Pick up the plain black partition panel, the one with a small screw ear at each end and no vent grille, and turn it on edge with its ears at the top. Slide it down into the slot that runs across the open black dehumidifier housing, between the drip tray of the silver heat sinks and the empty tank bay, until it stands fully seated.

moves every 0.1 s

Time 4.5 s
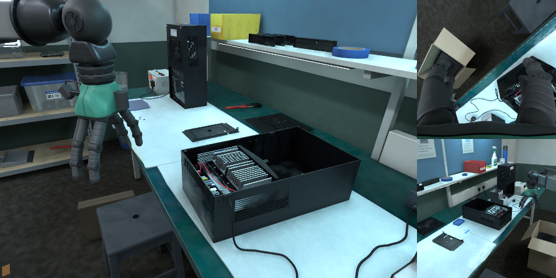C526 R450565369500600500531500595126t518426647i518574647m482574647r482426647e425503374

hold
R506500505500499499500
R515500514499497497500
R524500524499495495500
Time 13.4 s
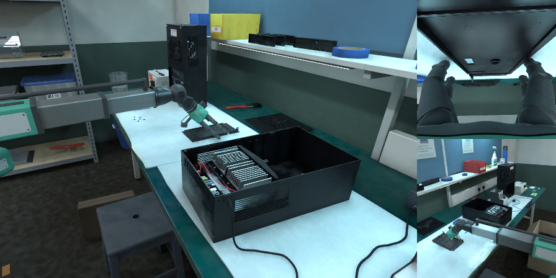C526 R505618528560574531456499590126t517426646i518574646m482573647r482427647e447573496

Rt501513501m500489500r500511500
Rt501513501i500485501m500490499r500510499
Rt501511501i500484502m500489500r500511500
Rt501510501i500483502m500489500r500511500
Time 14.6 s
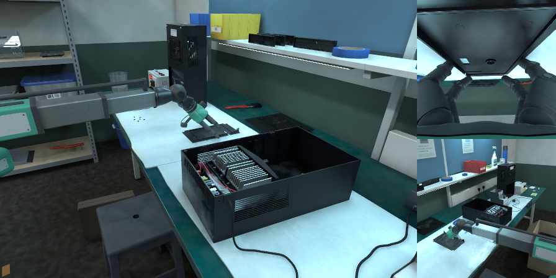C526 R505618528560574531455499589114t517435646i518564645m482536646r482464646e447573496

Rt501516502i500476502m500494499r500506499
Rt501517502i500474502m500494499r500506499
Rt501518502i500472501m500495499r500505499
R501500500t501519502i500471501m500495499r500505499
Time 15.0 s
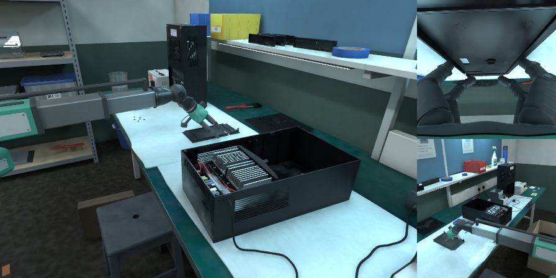C526 R505618528560574531455499589113t518436645i518564645m482529645r482471645e447573496

R501496500t501520502i500469501m500495499r500505499e499496501
R500490501t501520502i500467501m500495499r500505499e499490501
R500482500t500521502i500466501m500495499r500505499e499483501
R500477500t500522502i500464501m500496499r500504499e498479500
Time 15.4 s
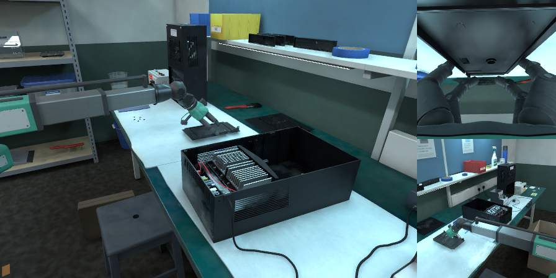C526 R505614529560574530455500589112t518437645i518565645m482523644r482477644e447569497

R500473500t500523502i500463500m500496499r500504499e497478499
R500470500t500524502i500461500m500496499r500504499e496478498
R500473500t500525502i500459500m500495499r500505499e498478498
R500474500t500526501i500458499m500495499r500505499e499479499
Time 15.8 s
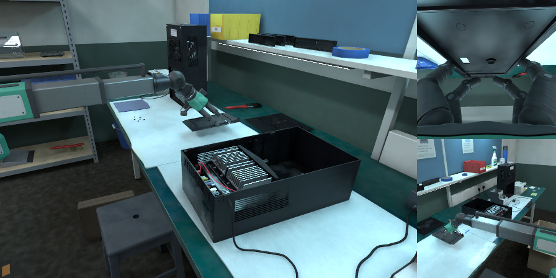C526 R505603528561573531455500589112t518437645i518565645m482519643r482481643e447559496

R500475500t500527501i500457499m500496499r500504499e499479500
R500474500t500528501i500455498m500496499r500504499e499479499
R500474500t500529501i500453498m500496499r500504499e499479499
R500474500e499479499
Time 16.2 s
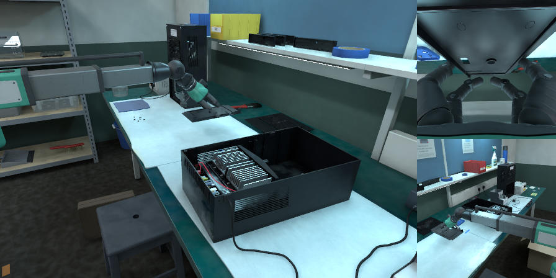C526 R506593529562573531455500589111t518437645i518565645m482514642r482486642e447549496

R499475500t500531501i500450497m500496499r500504499e499479500
R500476500e500479500
R500475500e500479500
R500477500e500479500
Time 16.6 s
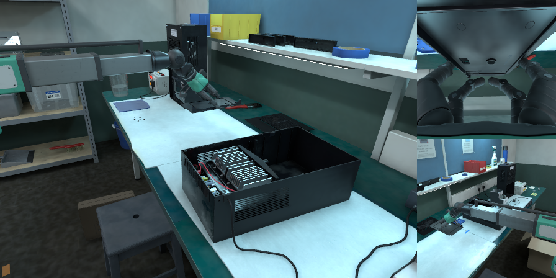C526 R506583529561573531455500589111t518437645i518565645m482510641r482490641e447539496

R500482500e502479501
R500489500e502487501
hold
hold
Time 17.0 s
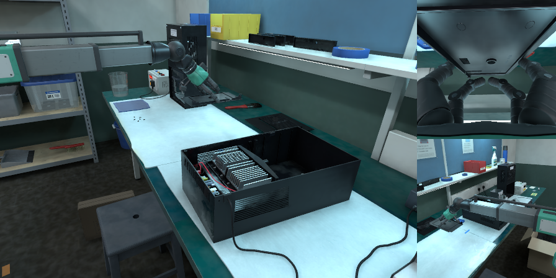C526 R505578528560574530455500589111t518437645i518565645m482510641r482490641e447533497

R504500488500502500500
R509500475500505500500
R512500463500507500500
R514500456500508500500
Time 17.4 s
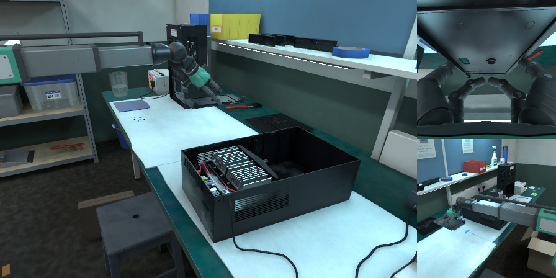C526 R509578519562574526461500592111t518437645i518565645m482510641r482490641e449533490

R513499452500509500500
R513500452500509500500
R511500452500509500500
R510500451500509500500
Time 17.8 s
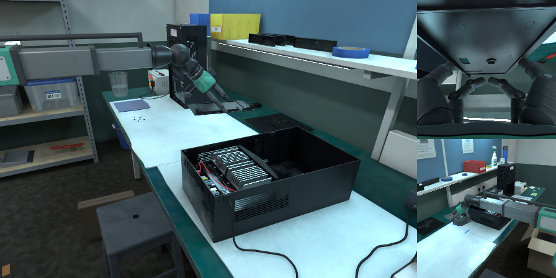C526 R514578497565574518474499597111t518437645i518565645m482510641r482490641e452533475

R509500452500509500500
R509500452500509500500
R507500451499509500500
R505499451499510500500
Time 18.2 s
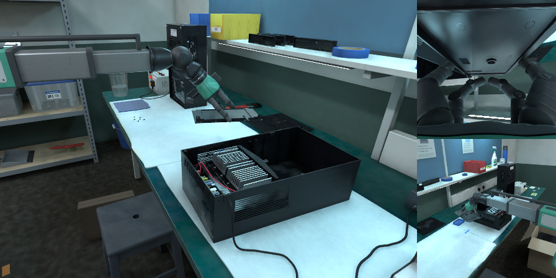C526 R518578475567574509487500599111t518437645i518565645m482510641r482490641e454533461

R504499452500510500500
R504500451500509500500
R502500450500509500500
R501500451500510500500
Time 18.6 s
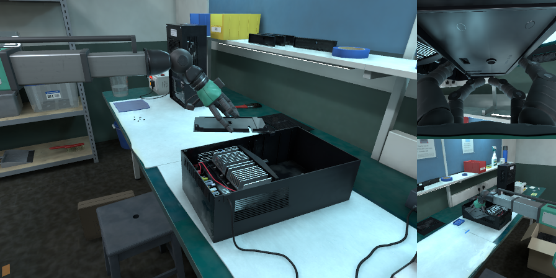C526 R520578453567574500501499600111t518437645i518565645m482510641r482490641e454533446

R500500451500510500500
R499500451500509500500
R497499451499509500500
R496499451499510500500
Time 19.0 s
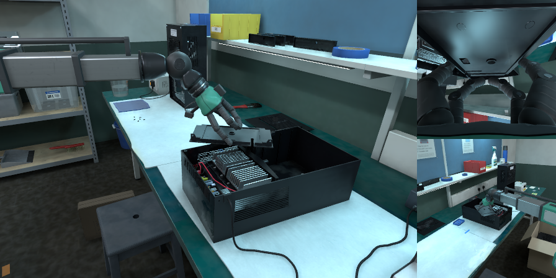C526 R519578431567574490516499599111t518437645i518565645m482510641r482490641e454533432

R495500451500510500500
R493500452500510500500
R492500452500510500500
R491500452500510500500
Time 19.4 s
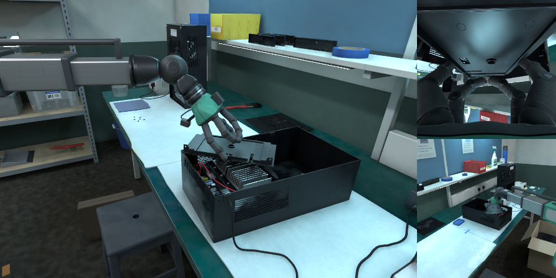C526 R516578409564574480531499595111t518437645i518565645m482510641r482490641e452533418

R490500452500510500500
R489500452500510500500
R487500452499510500500
R486499455499509500500
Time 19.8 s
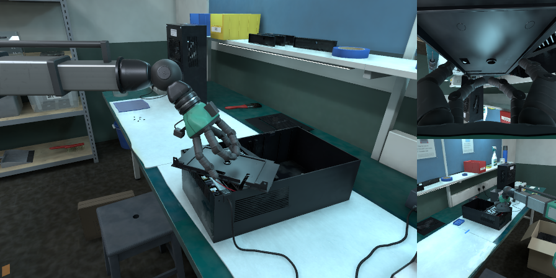C526 R511578387561574471544499590111t518437645i518565645m482510641r482490641e449533404

R488499462500508500500
R490500470500507500500
R494500484
hold
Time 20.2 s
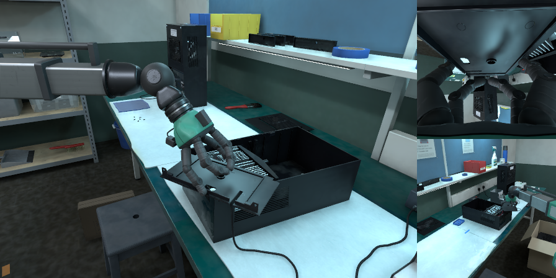C526 R507578374558574465553499585111t518437645i518565645m482510641r482490641e446533396

hold
hold
hold
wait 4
R500502500
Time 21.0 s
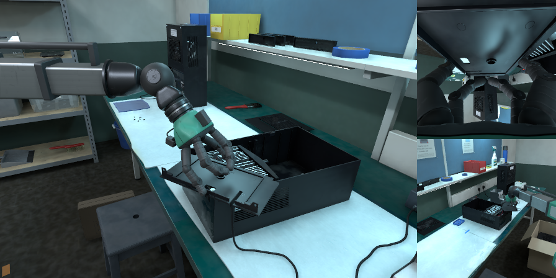C526 R507578374558574465553499585111t518437645i518565645m482510641r482490641e446533396

R500508500e500508500
R500513500e500513500
R500513500e500514501
R500508500e500508500
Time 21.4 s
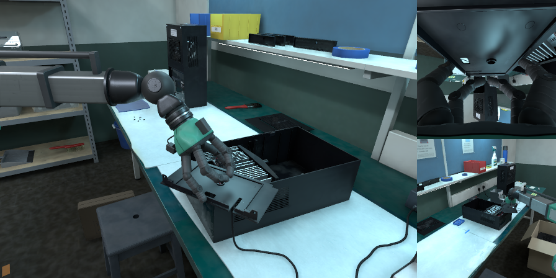C526 R507583374558574465553499585111t518437645i518565645m482510641r482490641e446537396

hold
hold
Rt500527502i500458500
Rt500511502i500482502
Rt500499500i500501500m500501500r500499500
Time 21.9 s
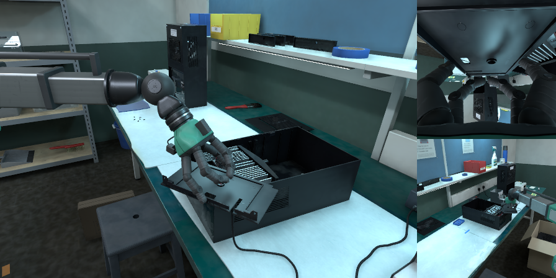C526 R507583374558574465553499585112t518437645i518565645m482510641r482490641e446538396

Rt500498500i500502500m500502500r500498500
Rt500497500i500503500m500504501r500496501
Rt500496500i500504500m500505501r500495501
Rt500495500i500508501m500520504r500480504
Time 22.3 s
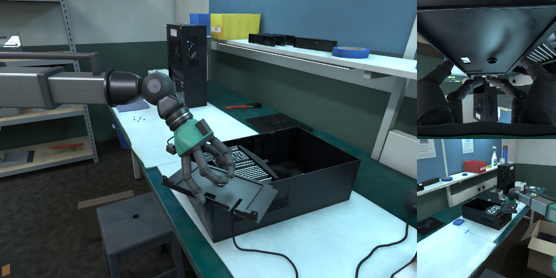C526 R507583374558574465553499585121t518433645i518570645m482514642r482486642e446538396

Rt500492500m500539505r500461505
Rt501493501m500549505r500451505
Ri500500501m500539502r500461502
Ri500499501m500526499r500474499
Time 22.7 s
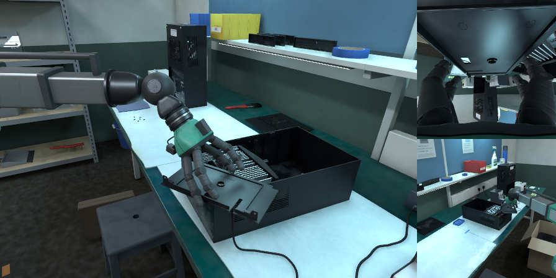C526 R507583374558574465553499585126t519425646i518575646m482565648r482435648e446538396

Rt500501500m500513498r500487498
Rt500501500
Ri500499500
hold
hold
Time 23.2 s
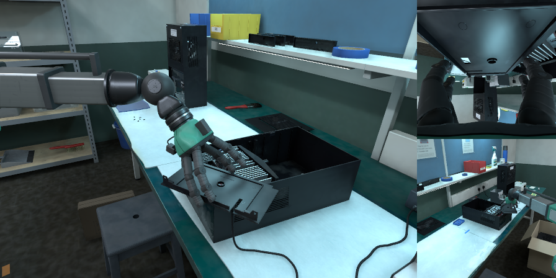C526 R507583374558574465553499585126t519426646i518574646m482573647r482427647e446538396

hold
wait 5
R497496498502499496500t500508500i500493500m500493500r500507500
R494492496504497492500t500513500i500487500m500488500r500512500
R491489495506495489500t500512500i500488500m500488500r500512500
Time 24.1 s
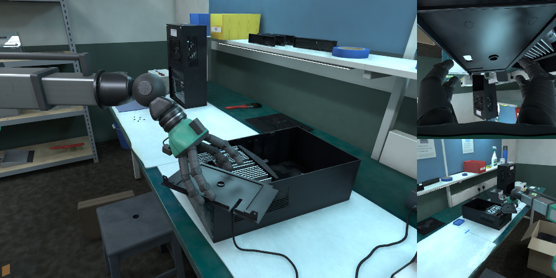C526 R505581373565570470550491586112t519436646i518564647m482564647r482436647e442538394

R491487494508495487500t500509500i500489500m500489500r500511500
R491486494509494487500t500506500i500488500m500489500r500511500
R491485494510494488500t500505500i500488500m500489500r500511500
R491485494511494489500t500505500i500488500m500489500r500511500
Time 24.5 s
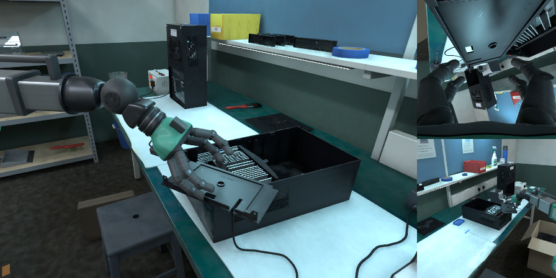C526 R502575371578561483540473588092t519444647i518552647m482553647r482447647e429538384

R491485493512493490500t500506500i500488500m500489500r500511500
R491485493513492490500t500508500i500488500m500489500r500511500
R492485494513492491500t500509500i500489500m500488500r500512500
R492486495513493493500t500509500i500495500m500495500r500505500
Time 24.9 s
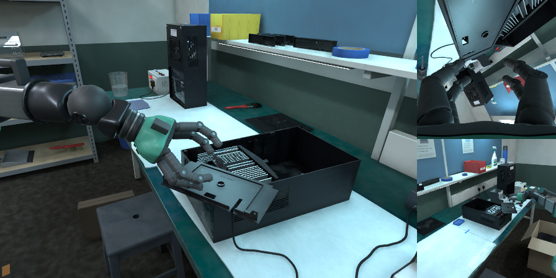C526 R498568368587549505523449583067t519454647i518537647m482538647r482462647e421538372

R493486495514492494500t500509500i500496500m500495500r500505500
R493485495515492494500t500509500
R493485495515492495500t500502500i500494499m500494499r500506499
R493485496515491496500t500509499i500483497m500483497r500517497
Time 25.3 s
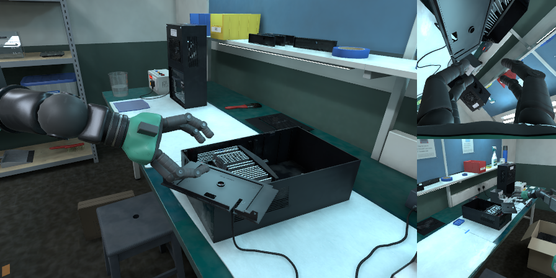C526 R495561367589538526509431572054t519462647i518533646m482533646r482467646e417538361

R494485495515491497500t500503500i500496500m500496500r500504500
R494486495514491498500i500505501m500504501r500496501
R494486495514490498500
R494485495515490499500
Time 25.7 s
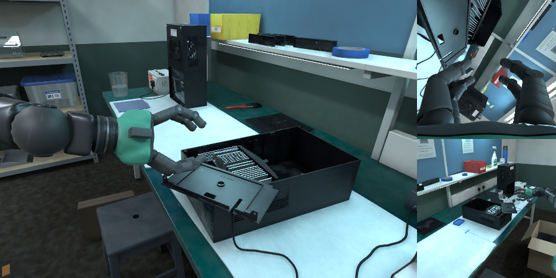C526 R492555365585527546497416555051t519466647i518533647m482533647r482467647e417538349

R494486495515490500500i500502500
R494486496514490501500
R494486496514490502500
R495487496514490503500
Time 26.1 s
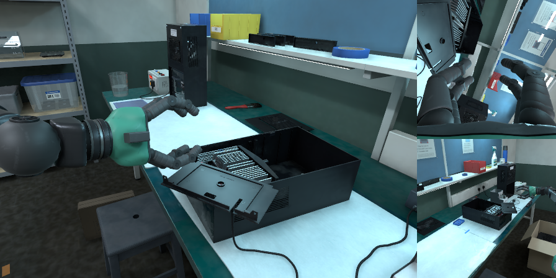C526 R489548364576517563493406534052t519466647i518534647m482534647r482466647e419538338

R495487495513490503500
R495487496513489503500
R495487496513489504500
R496487496512489505500
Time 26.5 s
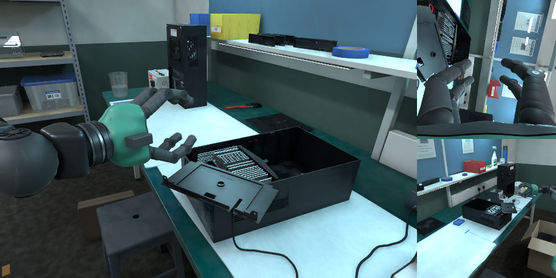C526 R486542362564507577494401514052t519466647i518534647m482534647r482466647e424538329

R496487497512489505500
R496489497510491505500
R497492498507493504500
R498495499504496502500
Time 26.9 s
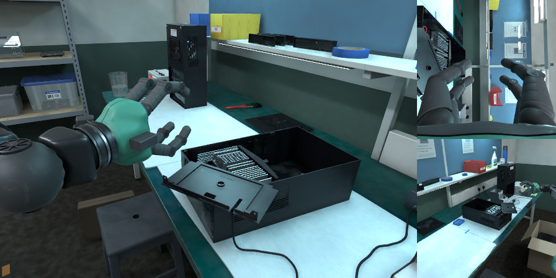C526 R484538361554500584500400501052t519466647i518534647m482534647r482466647e429538323

hold
hold
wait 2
R500503500
R500508500e501508500
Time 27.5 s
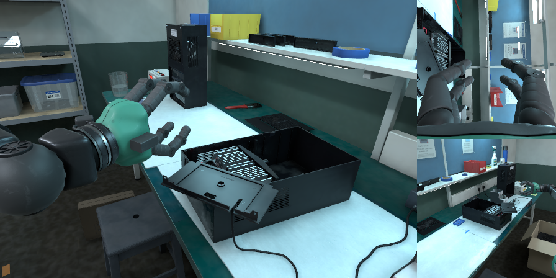C526 R484538361553500585500400500052t519466647i518534647m482534647r482466647e430538322

R500513500e501513500
R500518500e501517500
R500523500e501520500
R500527500e501522500
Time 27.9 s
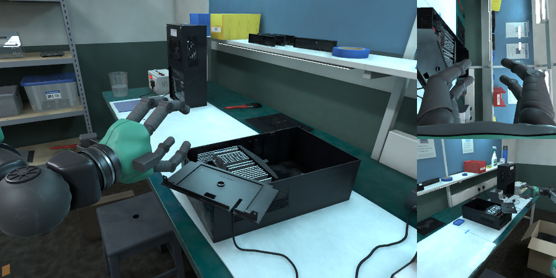C526 R484546361553501585500400500052t519466647i518534647m482534647r482466647e430546322

R500528500e501522500
R500525500e501522500
R500524500e501521499
R500524500e501521499
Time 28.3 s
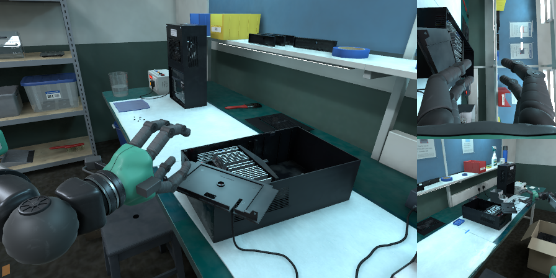C526 R484558361553502585501400501052t519466647i518534647m482534647r482466647e430556322

R500525500e501521499
R500525500e501521499
R500524500e501521499
R500524500e501521499
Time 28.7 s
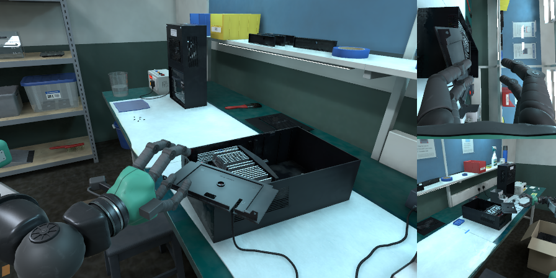C526 R484568361553502585501400502052t519466647i518534647m482534647r482466647e430566322

R500523500e501521499
R500524500e501521499
R500525500e501521500
R500525500e501521500
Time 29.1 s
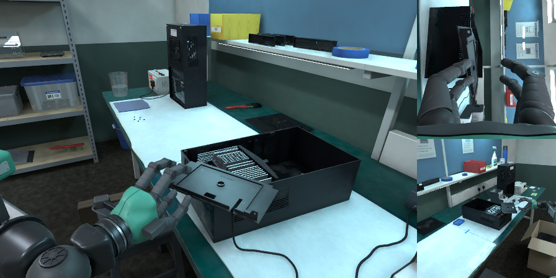C526 R484577361553502585501400502052t519466647i518534647m482534647r482466647e430576322

R500524500e501521500
R500523500e501521499
R500520500e501521499
R500515500e501519499
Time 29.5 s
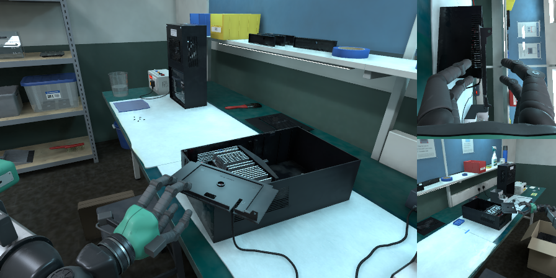C526 R484587361553501585500400500052t519466647i518534647m482534647r482466647e430586322

R500509500e501511499
hold
hold
R507499510t500502500i500498500m500498500r500502500
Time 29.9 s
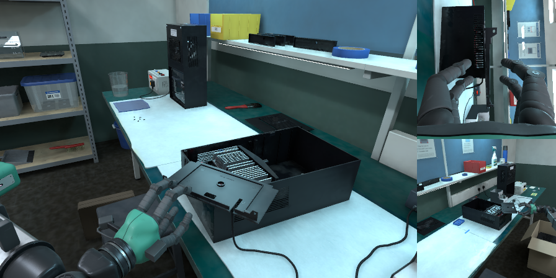C526 R484589362553500585500400500052t519466647i518534647m482534647r482466647e430589322

R513500520t500505500i500495500m500495500r500505500
R514500523m500495500r500505500
R513500521t500505500i500495500m500494500r500506500
R508500513t500505500i500495500m500494500r500506500
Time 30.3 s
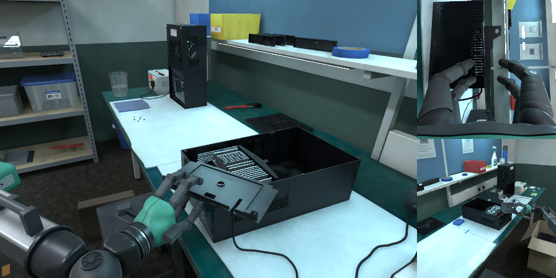C526 R490589371553500585500400500042t519471647i518529647m482528647r482472647e435588330

Rt500505500i500495500m500494500r500506500
R500500500t500505500i500495500m500494500r500506500
Rt500505500i500495500m500494500r500506500
Rt500505500i500495500m500494500r500506500
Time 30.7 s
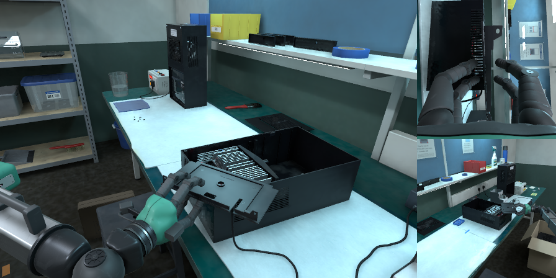C526 R491589372553500585500400500029t519478647i518523647m482521647r482479647e435588331

Rt500505500i500495500m500494500r500506500
Rt500505500i500495500m500494500r500506500
Rt500505500i500495500m500494500r500506500
Rt500505500i500495500m500494500r500506500
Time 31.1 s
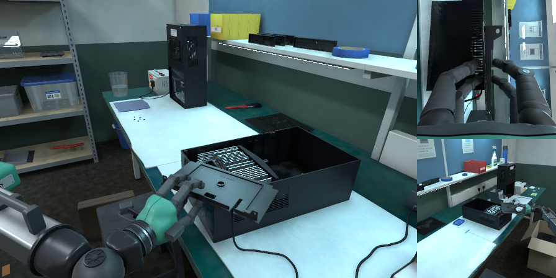C526 R490589372553500585500400500019t519483647i518518647m482515647r482485647e435588331

Rt500505500i500495500m500494500r500506500
Rt500505500i500495500m500494500r500506500
Rt500505500i500495500m500494500r500506500
Rt500505500i500495500m500494499r500501499
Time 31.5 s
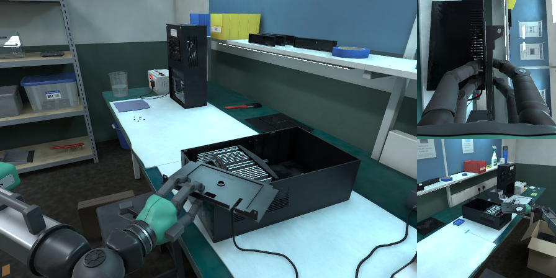C526 R490589372553500585500400500005t519490647i518512647m482508647r482491648e435588331

Rt500505500i500494500
Rt500500499i500494500m500499499
Rt500501499i500497499m500498499r500502499
Rt500515493i500481490m500479489r500522490
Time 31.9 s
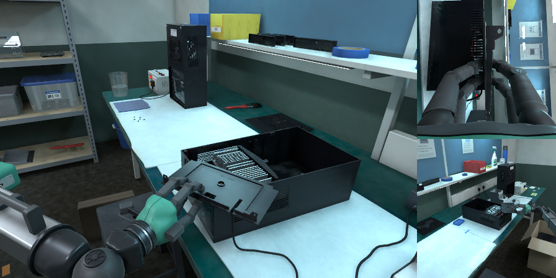C526 R490589372553500585500400500000t519491647i518507647m482507647r482490647e435588331

Rt500529483i500465475m500462473r500539474
Rt500536474i500456461m500453459r500547460
Ri500456461m500454459
Rr500545461
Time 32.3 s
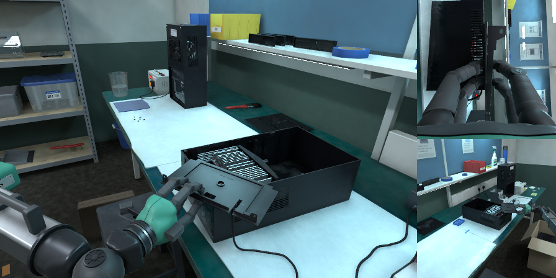C526 R490589372553500585500400500000t519494646i518506645m482505646r482493646e435588331

R500498500i500456462
R500495500
R500491500e500492500
R500488500e500488500
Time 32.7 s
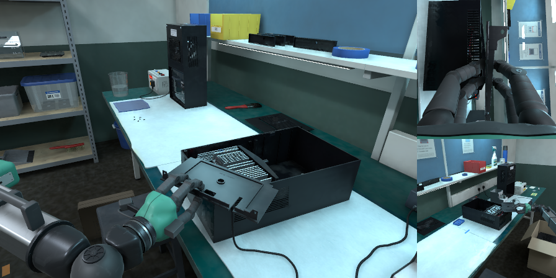C526 R491586372553500585500400500000t519495645i518506646m482505646r482493646e435586331

R500484500e500485500
R500481500e500481500
R499478500e500480500
R499475500e500479500
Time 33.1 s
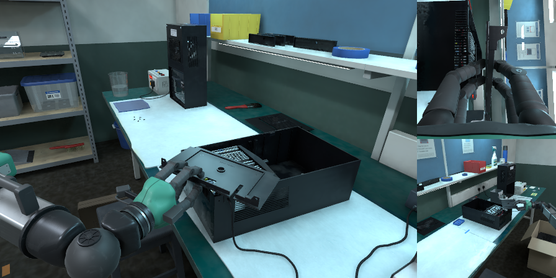C526 R490577372553500585500400500000t519495645i518506646m482505646r482493646e435578331

R500472500e501478500
R500472500e501478500
R500474500e501479500
R500475500e501479500
